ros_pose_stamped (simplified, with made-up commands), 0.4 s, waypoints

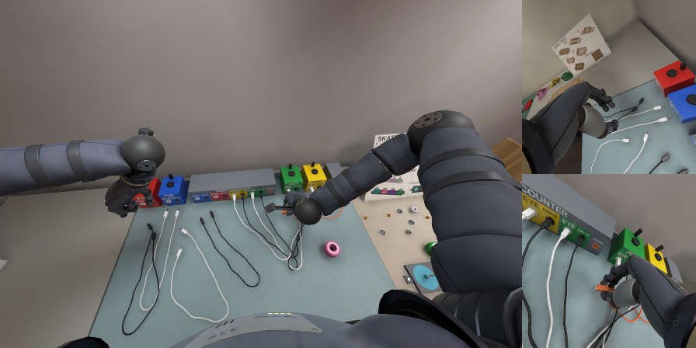R 447 -156 56, 1 5 -100, 99 -15 1, 6, tips 15 34 125, 25 55 126, 6 55 125, -10 43 56, -22 42 51. L 420 300 244, 5 1 -100, 17 -99 0, 24, tips 15 -27 124, 23 -66 125, 6 -67 125, -10 -40 66, -21 -39 60. Base. Head -7 50. Camera 127 -9 681, 64 -8 -77, -12 -99 0
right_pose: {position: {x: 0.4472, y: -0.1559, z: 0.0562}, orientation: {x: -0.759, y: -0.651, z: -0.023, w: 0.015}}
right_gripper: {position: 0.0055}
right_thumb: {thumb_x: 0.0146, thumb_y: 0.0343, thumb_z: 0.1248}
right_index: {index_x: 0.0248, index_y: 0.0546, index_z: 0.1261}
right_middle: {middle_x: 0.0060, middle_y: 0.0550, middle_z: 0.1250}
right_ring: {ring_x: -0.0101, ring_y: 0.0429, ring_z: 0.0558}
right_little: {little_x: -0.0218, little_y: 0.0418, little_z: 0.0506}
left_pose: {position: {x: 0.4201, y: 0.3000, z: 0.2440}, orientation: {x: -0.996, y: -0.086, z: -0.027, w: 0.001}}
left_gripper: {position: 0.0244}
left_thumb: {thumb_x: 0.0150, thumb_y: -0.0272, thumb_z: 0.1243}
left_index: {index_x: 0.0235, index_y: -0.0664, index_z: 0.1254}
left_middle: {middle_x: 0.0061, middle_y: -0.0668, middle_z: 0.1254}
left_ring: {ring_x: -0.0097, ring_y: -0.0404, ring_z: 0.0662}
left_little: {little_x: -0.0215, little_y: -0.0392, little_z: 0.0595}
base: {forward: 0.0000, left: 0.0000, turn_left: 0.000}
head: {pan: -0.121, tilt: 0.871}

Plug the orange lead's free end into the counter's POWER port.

right_pose: {position: {x: 0.4451, y: -0.1490, z: 0.0713}, orientation: {x: -0.860, y: -0.509, z: -0.040, w: 0.015}}
right_gripper: {position: 0.0000}
right_thumb: {thumb_x: 0.0166, thumb_y: 0.0503, thumb_z: 0.1198}
right_index: {index_x: 0.0218, index_y: 0.0466, index_z: 0.1231}
right_middle: {middle_x: 0.0057, middle_y: 0.0496, middle_z: 0.1226}
right_ring: {ring_x: -0.0105, ring_y: 0.0424, ring_z: 0.0556}
right_little: {little_x: -0.0214, little_y: 0.0418, little_z: 0.0505}
left_pose: {position: {x: 0.4197, y: 0.2998, z: 0.2440}, orientation: {x: -0.996, y: -0.087, z: -0.026, w: -0.005}}
left_gripper: {position: 0.0246}
left_thumb: {thumb_x: 0.0151, thumb_y: -0.0270, thumb_z: 0.1244}
left_index: {index_x: 0.0239, index_y: -0.0665, index_z: 0.1254}
left_middle: {middle_x: 0.0063, middle_y: -0.0666, middle_z: 0.1254}
left_ring: {ring_x: -0.0102, ring_y: -0.0404, ring_z: 0.0662}
left_little: {little_x: -0.0211, little_y: -0.0385, little_z: 0.0596}
base: {forward: -0.0001, left: 0.0000, turn_left: 0.000}
